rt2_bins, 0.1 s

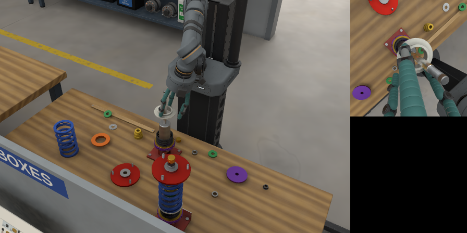R 473 123 265, 2 -23 -97, 5 -97 23, 71. Base. Camera 1411 663 1159, -67 -37 -65, -50 87 2

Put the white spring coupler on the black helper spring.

0 128 128 119 126 128 128 121 128 128 128
